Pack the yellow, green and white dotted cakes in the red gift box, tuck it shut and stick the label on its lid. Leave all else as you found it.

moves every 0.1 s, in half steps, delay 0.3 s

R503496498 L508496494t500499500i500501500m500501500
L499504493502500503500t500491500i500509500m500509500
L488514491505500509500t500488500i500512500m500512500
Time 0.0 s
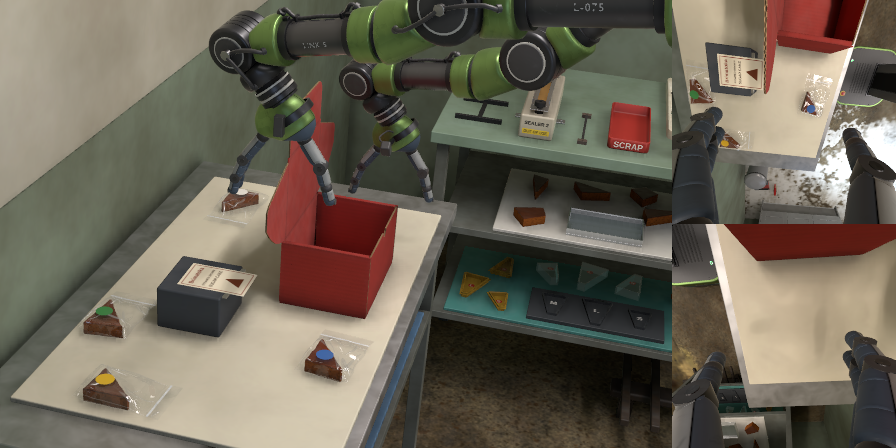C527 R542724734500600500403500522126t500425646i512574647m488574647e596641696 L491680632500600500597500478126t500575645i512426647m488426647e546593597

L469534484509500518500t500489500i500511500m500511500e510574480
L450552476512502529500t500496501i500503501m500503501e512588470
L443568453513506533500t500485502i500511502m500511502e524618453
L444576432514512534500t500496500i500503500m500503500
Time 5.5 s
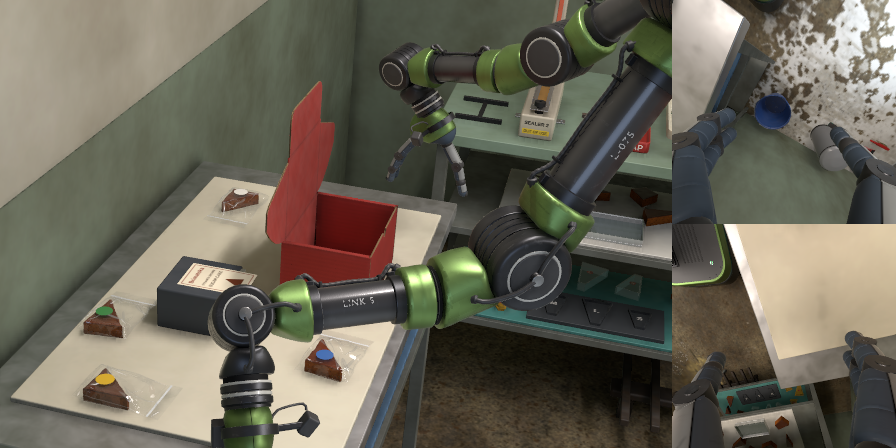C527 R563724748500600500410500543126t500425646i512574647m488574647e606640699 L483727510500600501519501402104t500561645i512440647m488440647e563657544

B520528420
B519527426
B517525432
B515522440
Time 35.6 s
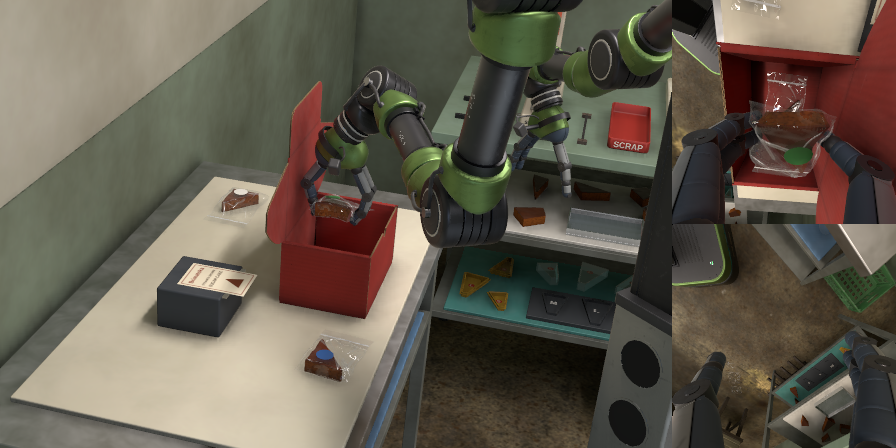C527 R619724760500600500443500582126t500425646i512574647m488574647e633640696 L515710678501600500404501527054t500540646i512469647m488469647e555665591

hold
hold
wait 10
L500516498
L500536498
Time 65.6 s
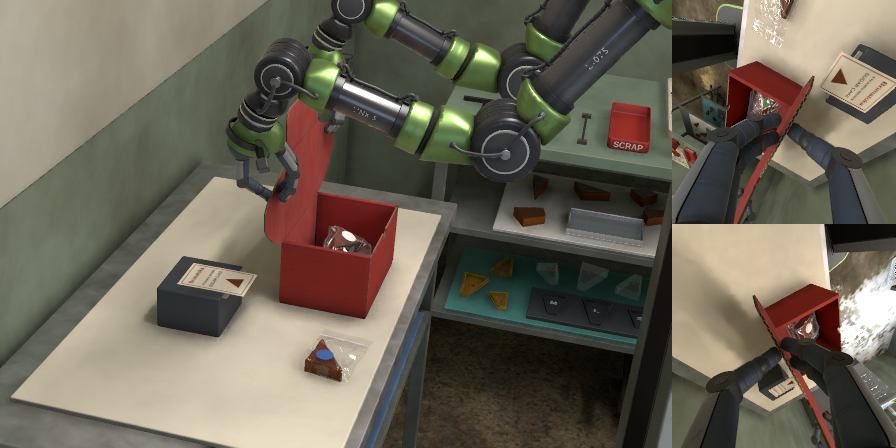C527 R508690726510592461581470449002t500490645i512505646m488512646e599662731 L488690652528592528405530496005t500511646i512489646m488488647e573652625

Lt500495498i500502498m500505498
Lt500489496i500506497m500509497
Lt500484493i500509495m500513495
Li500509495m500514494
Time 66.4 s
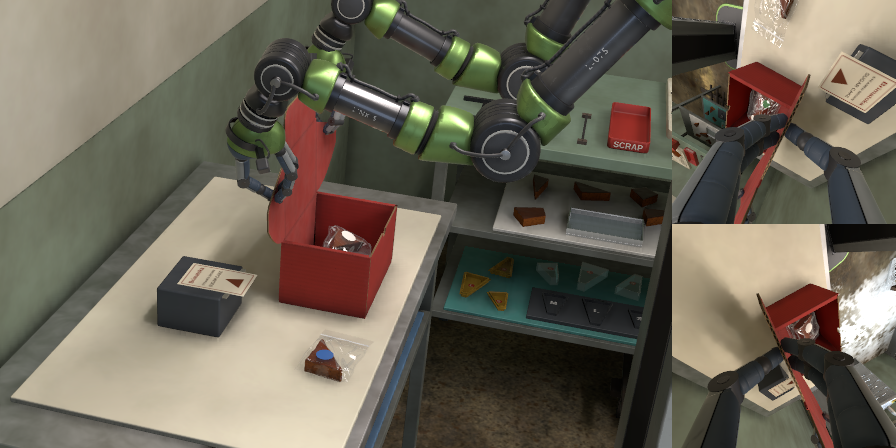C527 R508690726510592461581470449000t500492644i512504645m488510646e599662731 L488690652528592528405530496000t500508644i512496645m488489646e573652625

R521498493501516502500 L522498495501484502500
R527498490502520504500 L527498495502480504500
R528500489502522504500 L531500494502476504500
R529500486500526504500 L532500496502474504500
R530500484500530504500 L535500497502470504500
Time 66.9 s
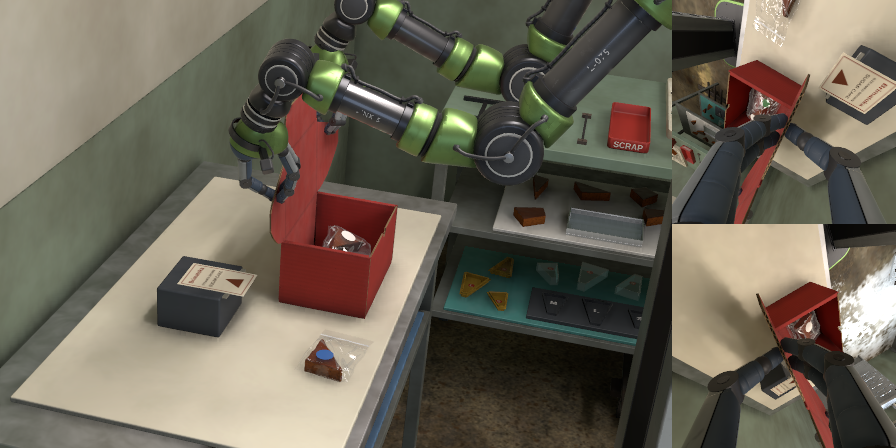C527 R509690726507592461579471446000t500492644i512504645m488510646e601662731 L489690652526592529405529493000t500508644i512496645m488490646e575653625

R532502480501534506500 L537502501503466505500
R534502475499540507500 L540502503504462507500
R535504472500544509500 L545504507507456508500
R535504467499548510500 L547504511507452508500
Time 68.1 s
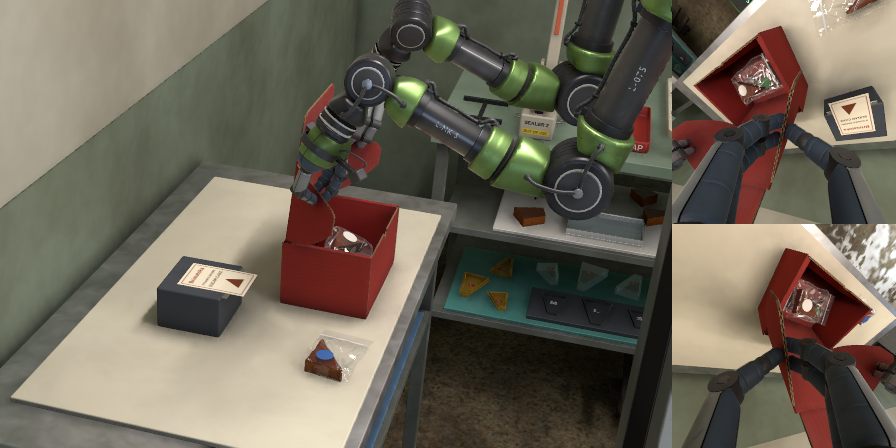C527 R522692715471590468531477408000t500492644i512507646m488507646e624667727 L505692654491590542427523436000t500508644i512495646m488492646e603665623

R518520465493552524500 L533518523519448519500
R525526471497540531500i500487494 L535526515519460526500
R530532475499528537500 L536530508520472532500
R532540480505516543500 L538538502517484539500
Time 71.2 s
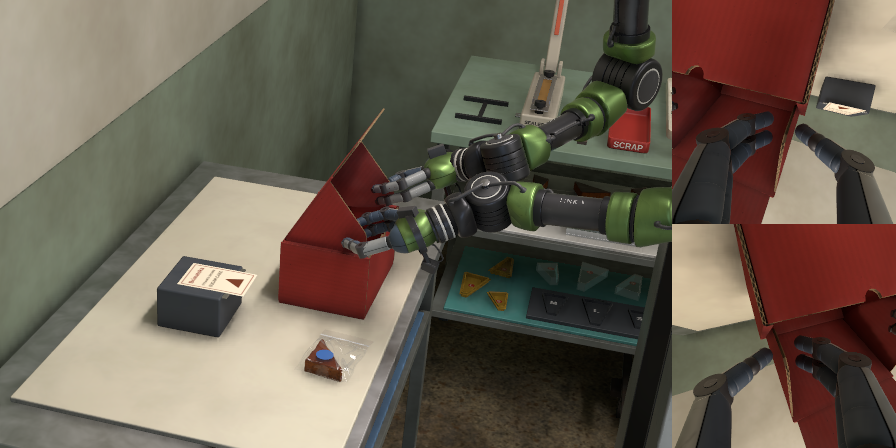C527 R536711704408539495498482402024t500479645i512520647m488520647e649665744 L523711658423539551452518414024t500521645i512480647m488480647e648664606

R545446512440540490500t500505500i500494500m500494500 L564468484501500502500
R512450530420558487500t500505500i500494500m500494500 L561458487511496499500
R486452542408568486500t500505500i500494500m500494500 L553450494520490496500t500501500
R468452547403574489500t500505500i500494500m500494500 L538442502532482492500
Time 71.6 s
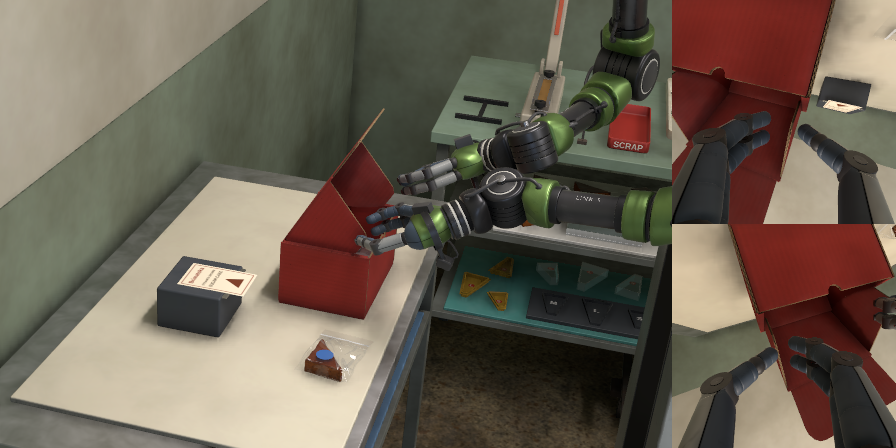C527 R547704701408540497491472404010t500485645i512512647m488513647e651663751 L529708656423539551452518414031t500524645i512477647m488477647e653662603

R457452551399578491500t500505500i500496499 L523438513542476489500
R445450550401578494500t500502499i500497499m500498499 L511436521549472485500
R436448553401580494500t500507497i500494497m500494497 L504434528555470484500
R421446552401580497500t500511494i500490495m500490495 L498434533557468480500
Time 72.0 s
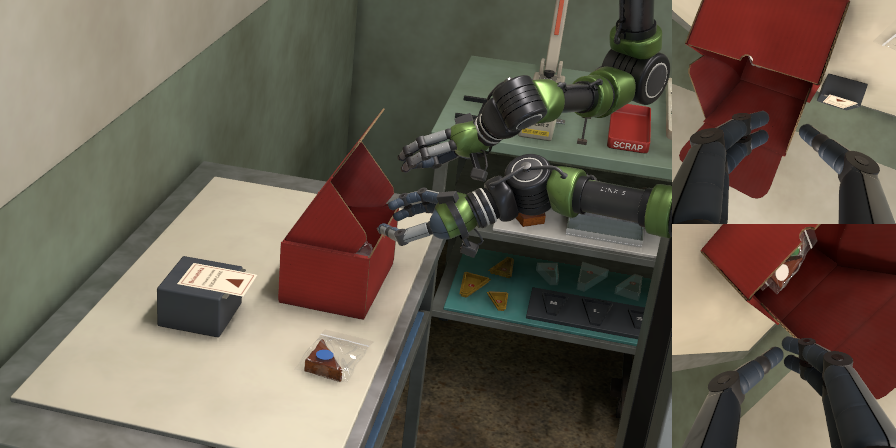C527 R546697708412547508459434437000t500491646i512506647m488506647e654663748 L537700655421535550458529414033t500526645i512475647m488476647e659659596

R410446551401580497500t500515492i500488494m500488494 L494432535559466479500
R395450546401580497500t500508496i500494497m500493497 L491434537560466476500
R387462539403580493500t500500501i500499500m500499500 L491434537559466475500
R383480523404580486500 L488436541558466473500
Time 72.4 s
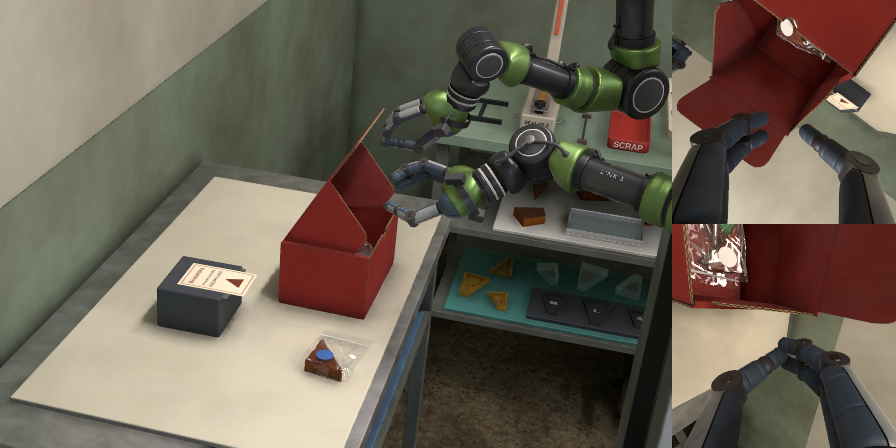C527 R536689716420557517443418502000t500495644i512502645m488502645e650666736 L538690659416529546476556421033t500526645i512475647m488476647e656659593

R386502500406580478500t500499500i500499500m500499500 L486438542555468472500
R398524467408578466500t500501500i500499500m500499500 L486442542554470473500
R413544436412576455500t500502499 L486448542549472473500
R431556410417574443500 L485456540543474474500
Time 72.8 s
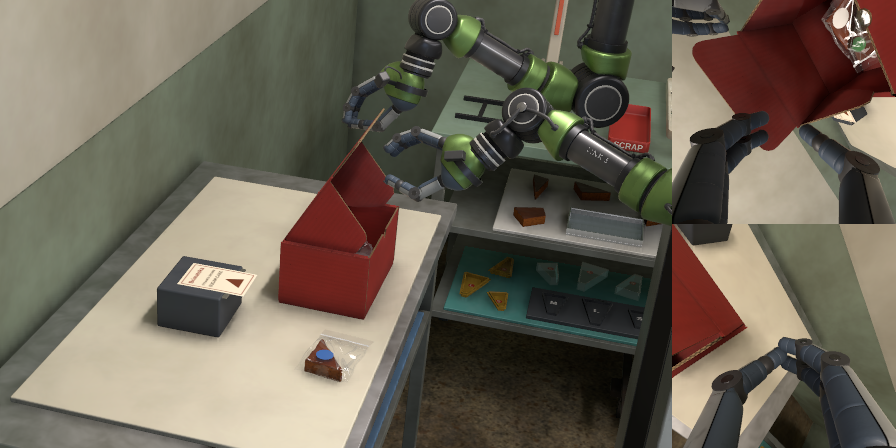C527 R518684722430570517455439565000t500494645i512503646m488503646e631668728 L536680665411527538499581441033t500526645i512475647m488476647e650662596

R444560394423572437500t500501499 L483462536539476475500
R458558389432568434500 L481468533532480476500
R467552393442562436500t500501500 L480474529527482478500
R474544407454554441500t500502500 L482480526522484481500
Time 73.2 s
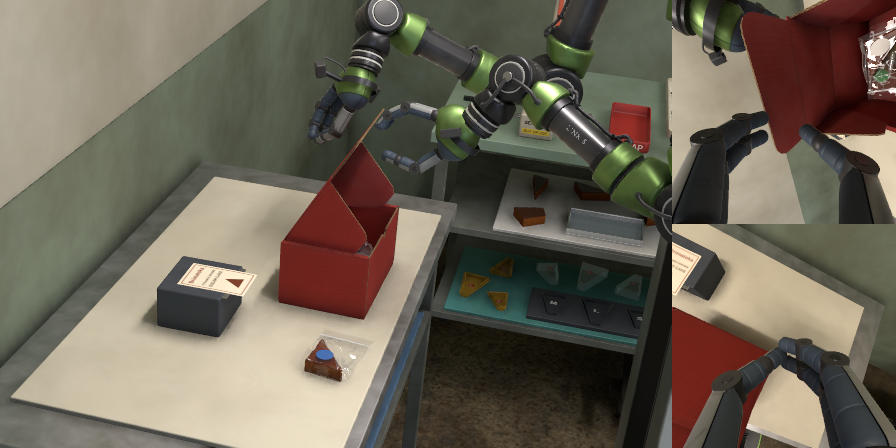C527 R504691712455589504481486597000t500494645i512503646m488503646e611665728 L533672671410530531519592465033t500526645i512475647m488476647e641665603

R483536423463544449500 L485486522518488483500
R489526442474534460500 L489490517513490486500
R493518458482524471500t500501499m500499499 L492492514510492490500
R497510474489514483500i500499499
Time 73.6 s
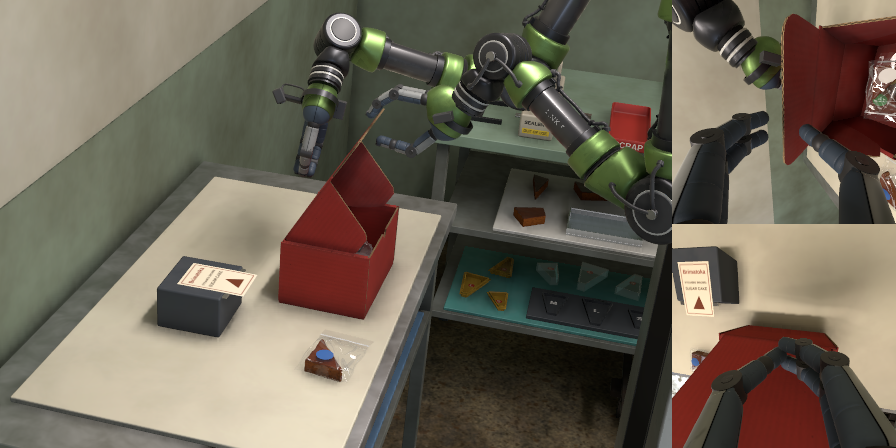C527 R499700696486598485515518597000t500494645i512503646m488503646e596661727 L530668676411537527533593482033t500526645i512475647m488476647e633667611

R500504487495508491500 L500496504503498496500
Rt500502499
Ri500498499
hold
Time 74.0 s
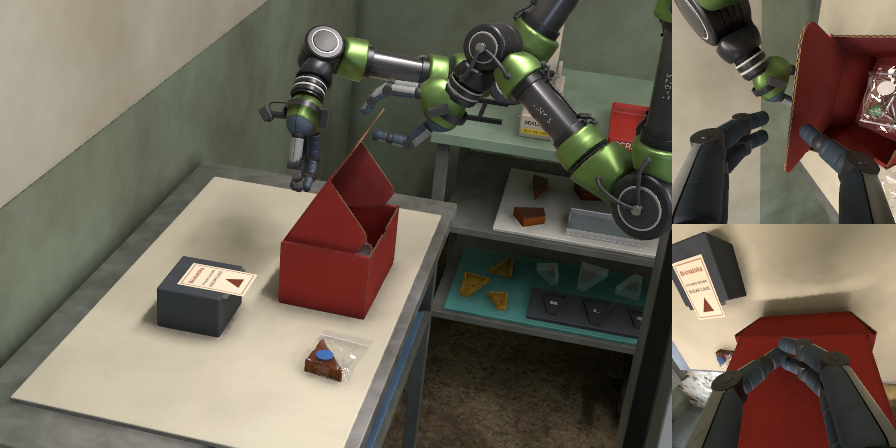C527 R498703689499597475531523592000t500494645i512503646m488503646e590658725 L528667678412540525538592488033t500526645i512475647m488476647e629668615

Rt500502500
R503500501 L498504501
R504502500 L494512501500500496500
R504504500 L487524505498500492500t500495500i500506500m500505500
R504504500 L482532505497500490500
R504504498t500501499 L481536506496500489500t500495500i500506500m500505500
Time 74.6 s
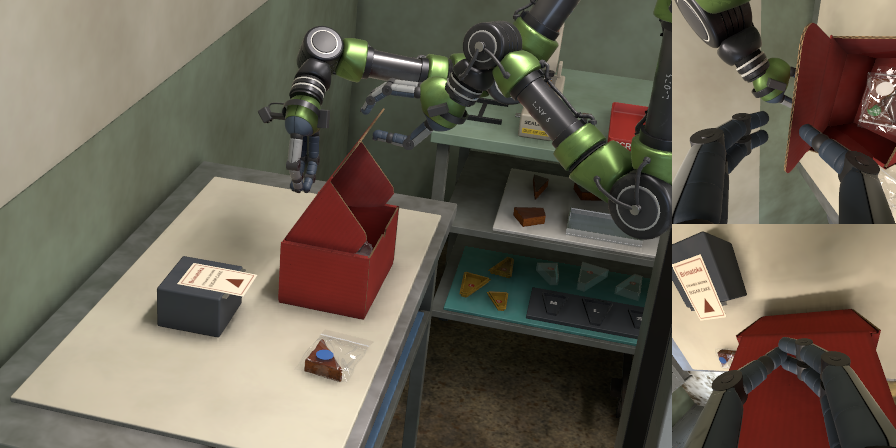C527 R498703689500597475532523592000t500495645i512503646m488503646e590658725 L528667678412541526539591488033t500526645i512475647m488476647e628668615

R506506499 L482534505497500490500t500495500i500506500m500505500
L487524505498500492500t500495500i500506500m500505500
R506506499 L493514504t500495500i500506500m500505500
Lt500495500i500506500m500505500
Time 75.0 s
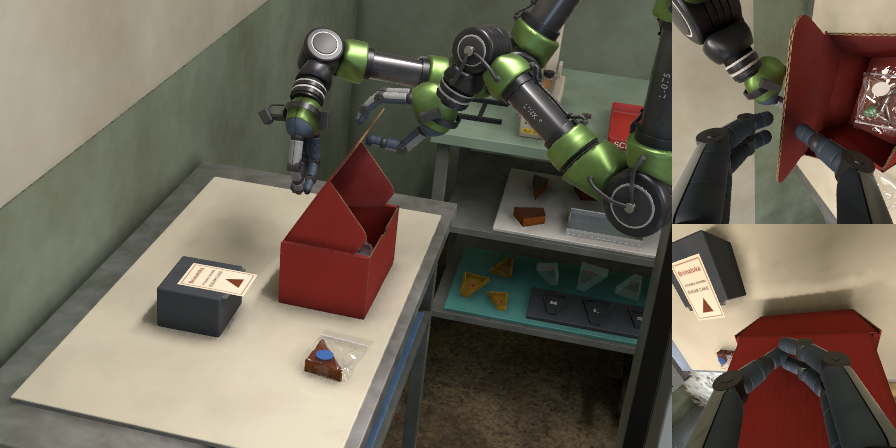C527 R498704689500597475532523592000t500495645i512503646m488503646e590658725 L525672679414545525543589487024t500521645i512481647m488480647e626668617

R506504499 L502502499t500495500i500506500m500505500
Lt500495500i500506500m500505500
R504502498 Lt500495500i500506500m500505500
Lt500495500i500505500m500506500
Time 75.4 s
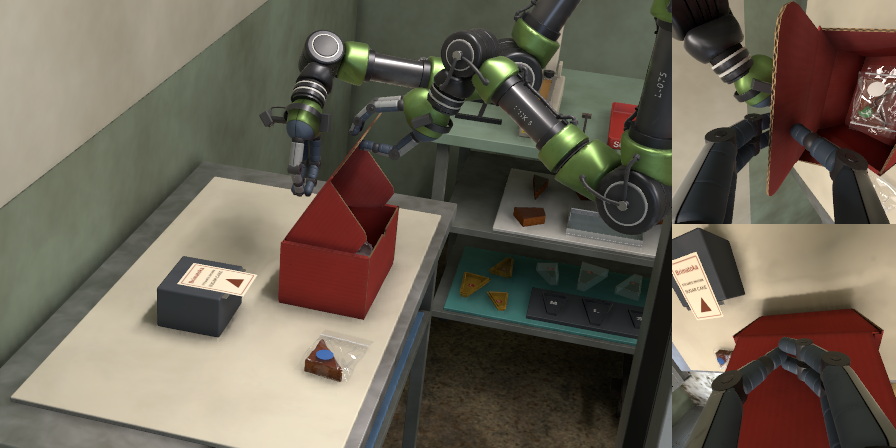C527 R498705689500597475532523592000t500495645i512503646m488503646e591658725 L523675679416548525546588486011t500515645i512487647m488486647e624668619

R502500499 Lt500500499i500501499m500506500
Lt500495498i500506498m500503499
Lt500488495i500511495m500508496
Lt500481491i500516493m500512493
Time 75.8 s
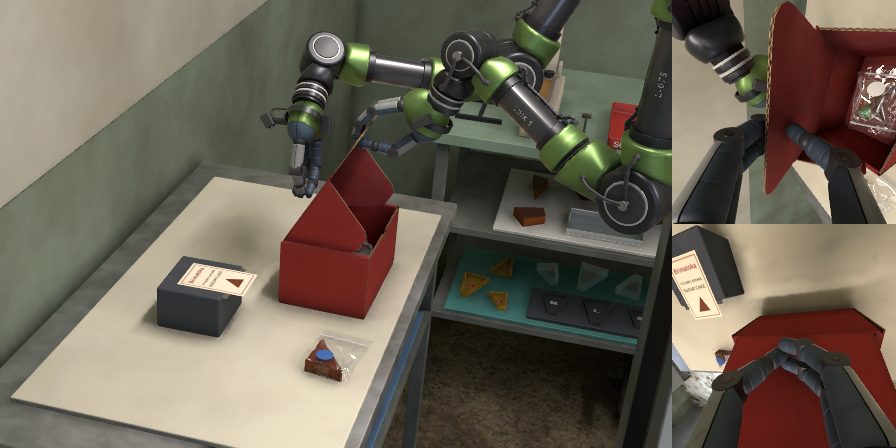C527 R499705689500597475532523592000t500495645i512503646m488503646e591658725 L523675679416548525546588486002t500511646i512492648m488491647e624668619

L502498499501500502500t500481490i500516492m500513493
L506502499504500516500i500517492m500514493
L512506498509500529500
L518512495512500543500
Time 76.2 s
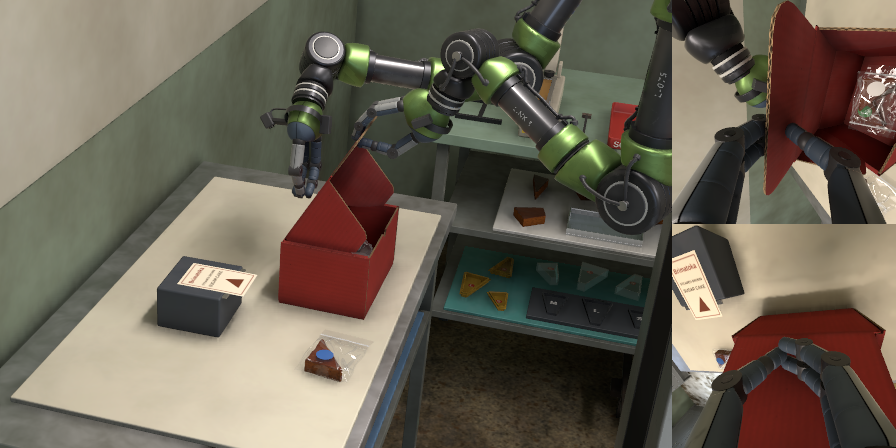C527 R499705689500597475532523592000t500495645i512503646m488503646e591658725 L523675679416548525546588486000t500509645i512493647m488493647e624668619

L518514495515500549500
L518518495514500551500
L518518495514500551500
R502500499 L518520495514500551500
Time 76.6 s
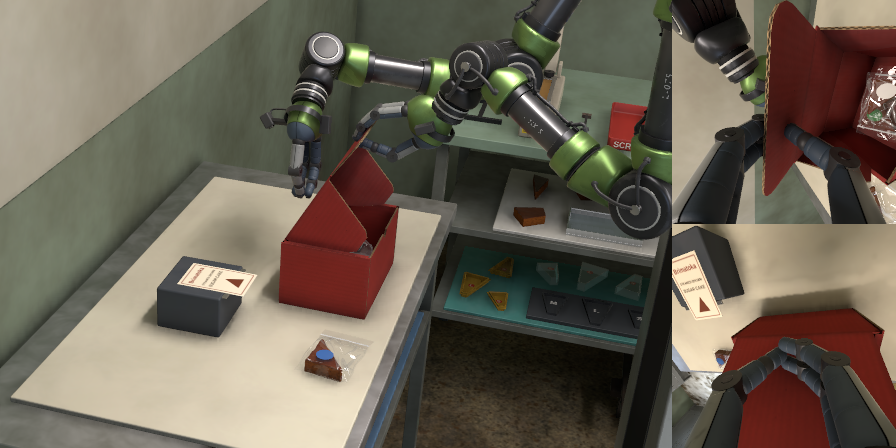C527 R499705689500597475532524592000t500495645i512503646m488503646e591658725 L524676679411538526536593490000t500508644i512493647m488493647e630668614

L518522495514500551500
R504500500 L519524497514500551500t500483492i500519490m500515492
L519524497514502551500
L519526497514502551500
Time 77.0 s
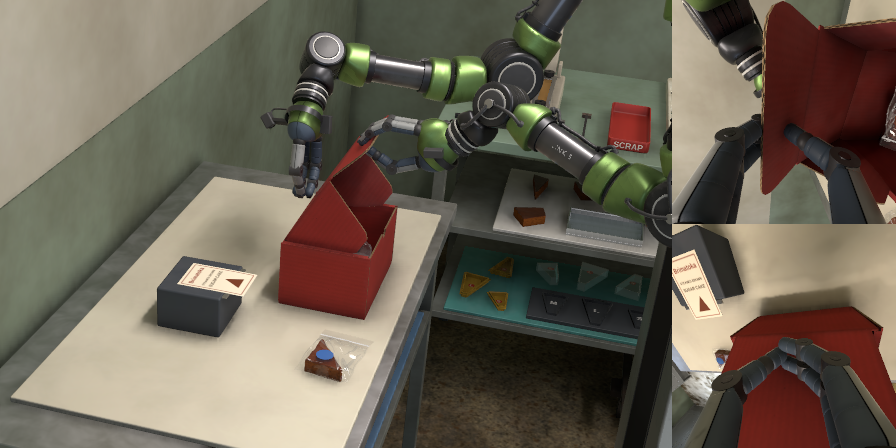C527 R499705689500597475532523592000t500495645i512503646m488503646e591658725 L526678678404511527510599497000t500508644i512492648m488492647e640666604

R504498500 L517528498514502551500
L515530499514502551500
L514534501515504549500
R504500500 L513540502512504543500
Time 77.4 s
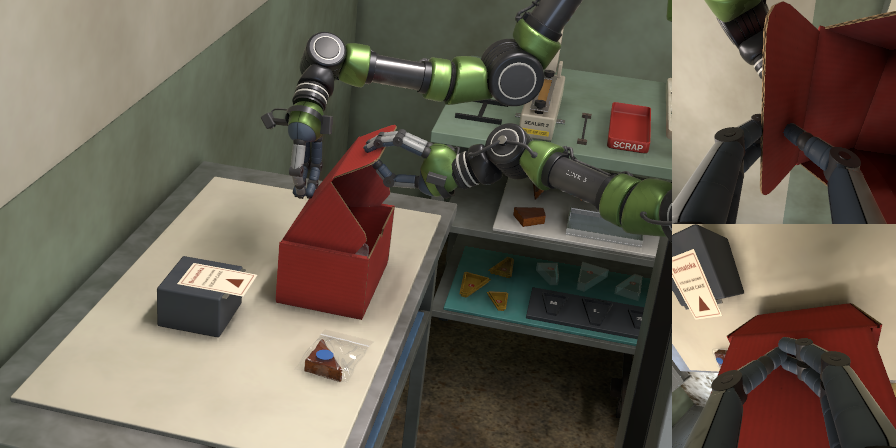C527 R499705689500597475532523592000t500495645i512503646m488503646e591659725 L528682677405483526483599504000t500508644i512493648m488492647e643664599

L510544501510504535500
R506500499 L504548503508502523500
L498550505
L490550507500500500500t500485493m500516492
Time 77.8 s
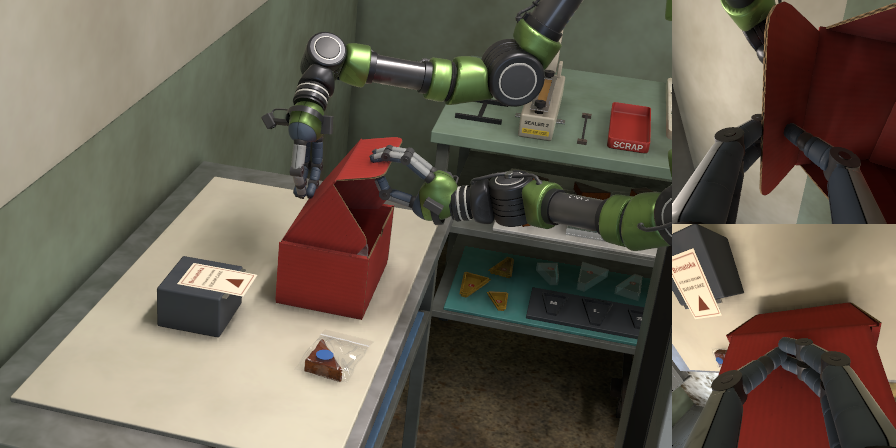C527 R499705689500597475532523592000t500495645i512503646m488503646e591659725 L530687677413457524459590511000t500508644i512493648m488492647e641665601

L480546509498500492500
R503502501 L473538510495500487500
L472530511497500486500t500488494i500513494m500511495
R506502499 L481522508496500488500t500495498i500504499m500503499
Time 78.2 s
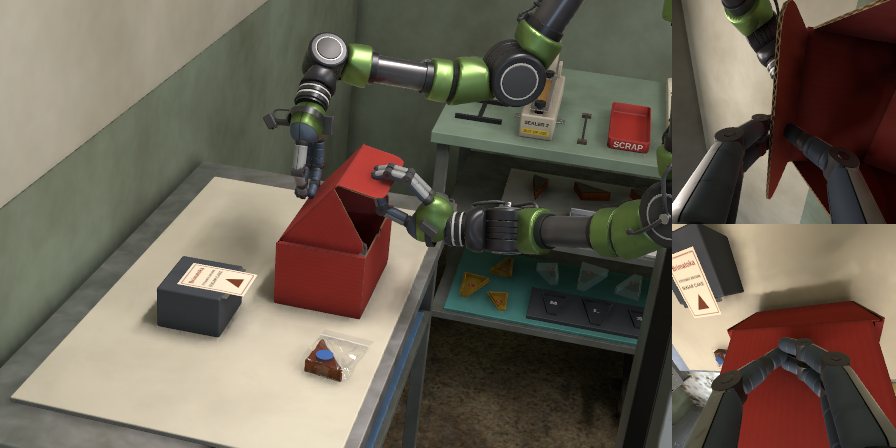C527 R500705688500597475532523592000t500495645i512503646m488503646e592659725 L531694677418449524451586515000t500508644i512493647m488493646e637666606

R508502498 L493518504t500499499i500499501m500498501
R510502497m500499500 L501514502497500490500t500500499i500497501m500497501
L504510500495500487500t500498499i500501500m500501500
R510504497 L504508498491498475500t500500499i500501499m500500499
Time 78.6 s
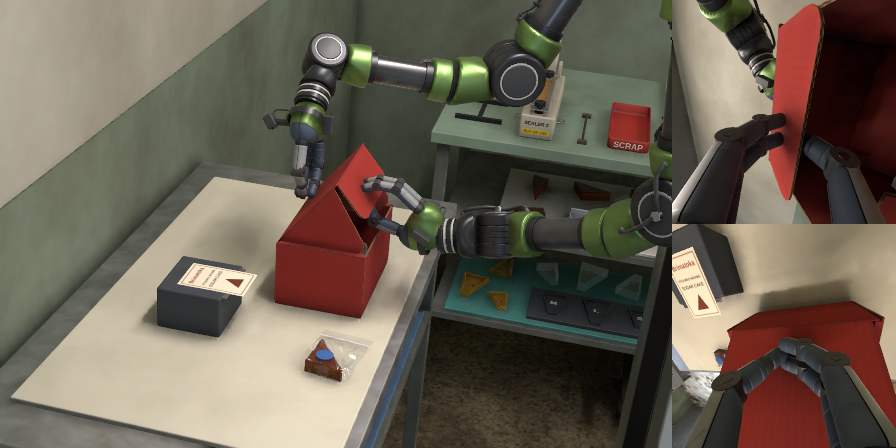C527 R500705688500597475532523592000t500494645i512503646m488503646e592659725 L527700678415454525456589513000t500510646i512494646m488494645e635667609

L505506497488498466500t500502499i500499499m500498499
R510504497 L508504498487500455500t500509499i500492498m500492499
L508504498487500450500t500506500i500497498m500497500
R510504497 L511504499487502446500t500512500i500492498m500491500
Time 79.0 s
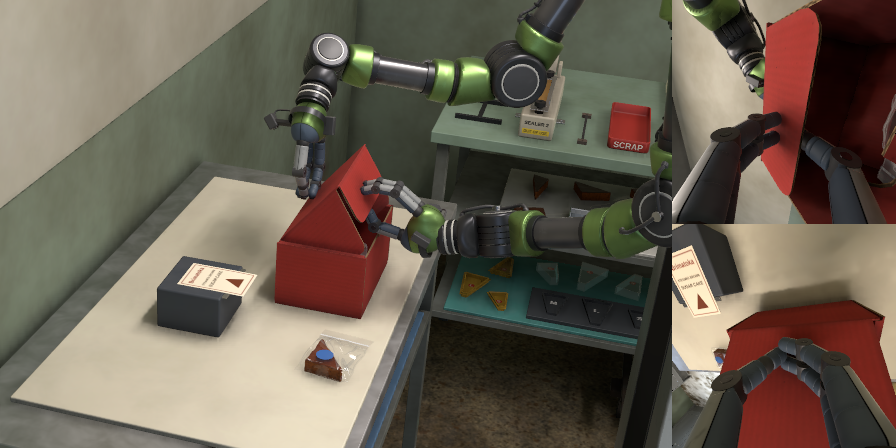C527 R500706688499597475532524592000t500494645i512503646m488503646e592659725 L527702678412460526462592511006t500511646i512488648m488488647e636667607

R511504496 L512506498487502446500t500512500i500493499m500492500
L513504500487502446500t500513500i500492499m500491500
R511504496 L514500501487502446500t500504500i500493499m500492499
R511506496 L514500501485502447500t500499501m500495500
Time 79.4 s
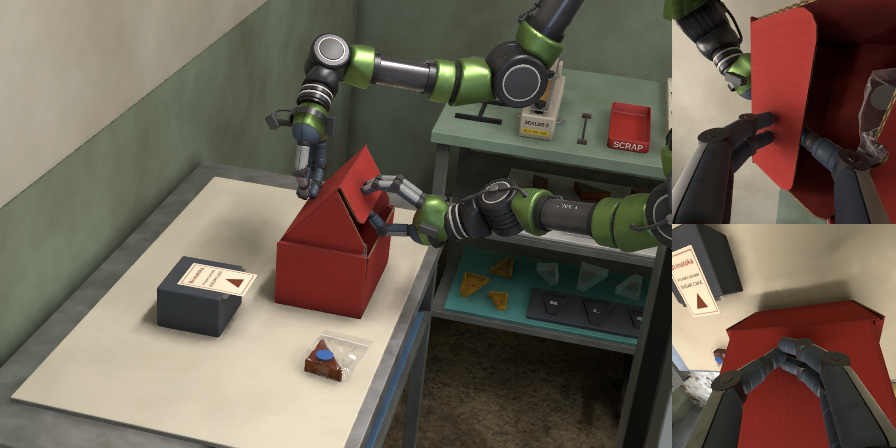C527 R501706688499597475532524592000t500494645i512503646m488502645e593659725 L528704678405484527485599504021t500518645i512481646m488481646e639665603

R513506495 L514498501485502447500t500500501i500497500
R515508494 L516500500485502447500t500495499i500505500m500506500
R515508494 L517500502487502446500t500488496i500511499m500512499
R517510493 L517506502487502450500t500483494i500515498m500515498
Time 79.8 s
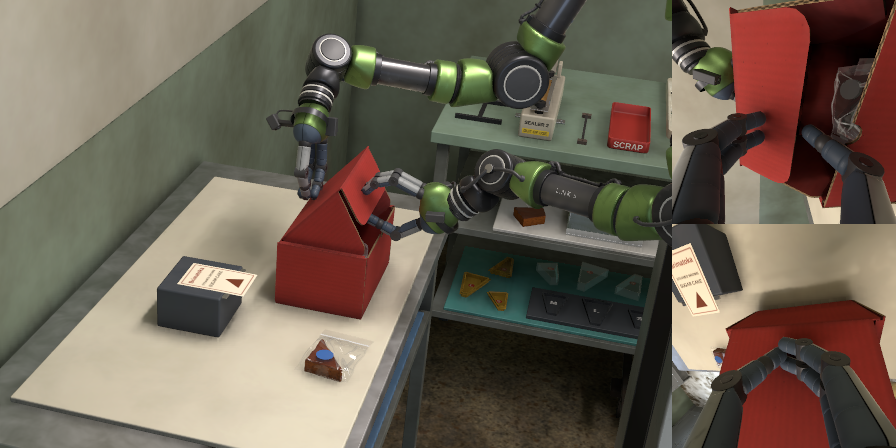C527 R501706688499597475532524592000t500494645i512503646m488502645e594660725 L529705677405514527513599496040t500528645i512472645m488471645e641665603

R515508494 L518510499489502454500t500504501i500498502m500498502
R516508496 L518516499490502460500i500493503m500493503
R514508497 L518518499493502465500i500490503m500489503
R516510496 L516522500493502474500i500492502m500492502
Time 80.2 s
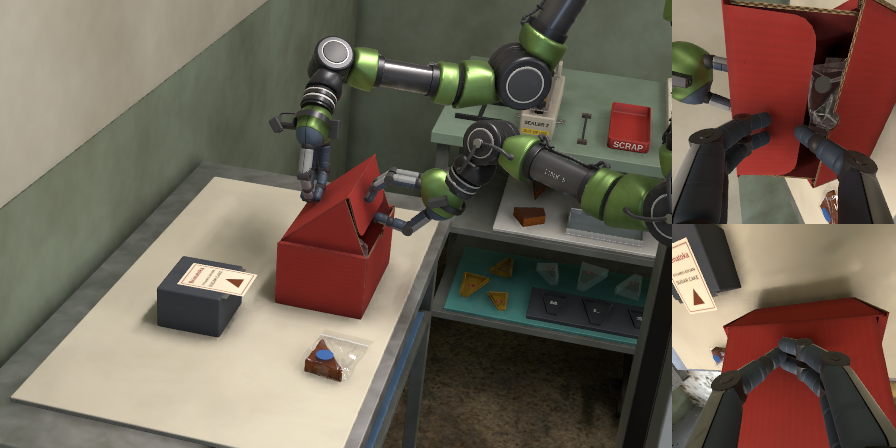C527 R503707688500597475532523592000t500494645i512503646m488502646e595660725 L532706676412541524539591489019t500517642i512480644m488480644e638666607

R518512495 L515524499495502482500m500493502
R518514495 L515526499i500495501m500495501
R518514495 L515528499
R515514494 L516530500501502497500
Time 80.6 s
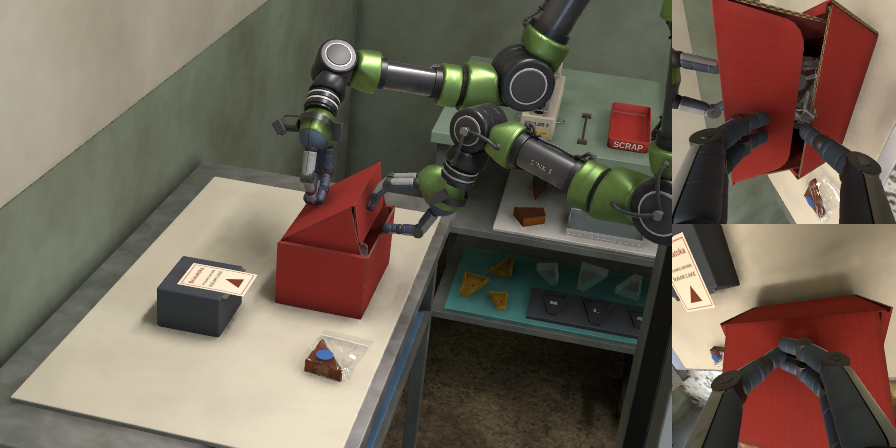C527 R504708687499597475532524592000t500494645i512503646m488502645e596661725 L535710676421558522556582484035t500526645i512474647m488475647e635667610

R515514494 L516526500
L512518500i500498500
Rm500501501 Lm500498500
Li500499500
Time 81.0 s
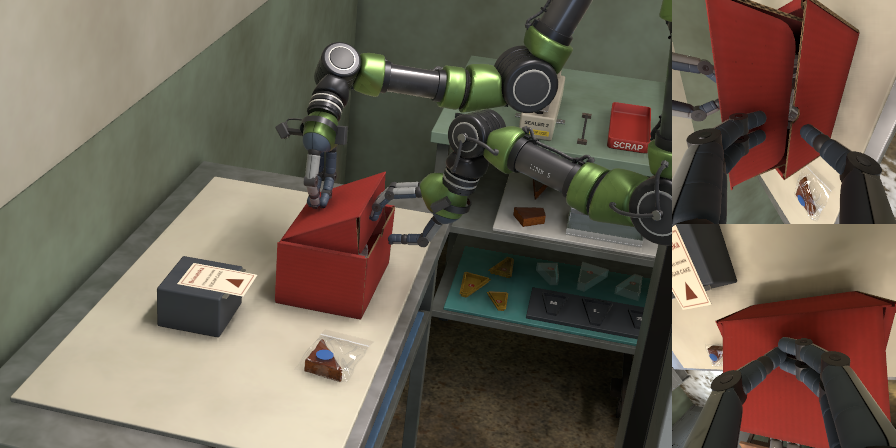C527 R506709687499597475532524592000t500494645i512503646m488501645e598661725 L537715675424561521559579483037t500527645i512472647m488472647e635667610

hold
Lm500498501
Li500499501
R505500497500498500500t500501499 L512492500m500498501
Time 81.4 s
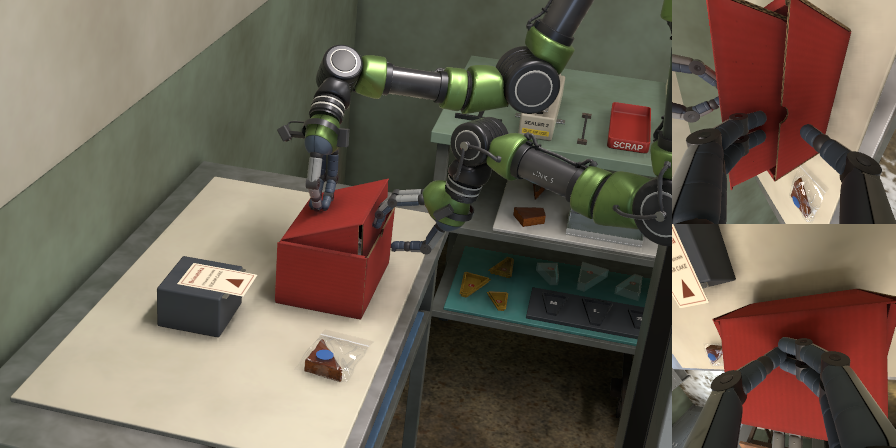C527 R506710686499597475532524592000t500494645i512503646m488501645e598662725 L538717675424561521559579483037t500527645i512473647m488473647e635667609

R504490495 L529486498m500498500
R513478491500496500500m500502501 L545480478504500498500t500496501i500505500m500505500
R529468486 L555478447503500494500
R546468484 L540486410507498492500t500496500i500505499
R557478483 L504498382510494490500t500495499i500506499m500504499
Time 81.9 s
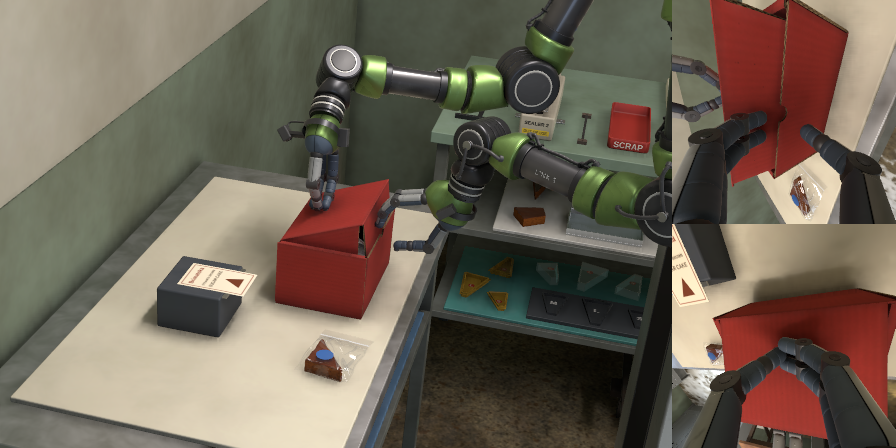C527 R507710686500597475532524592000t500494644i512503646m488502646e598662725 L540717674424561521559579483037t500527645i512473647m488473647e636667609

R556498486m500499500 L462512371515494494500t500499500i500502500m500501500
R548522488 L422518376518496499500
R536540492t500502500 L392520397518502508500t500501500i500499500
R525548496 L368516421518510517500
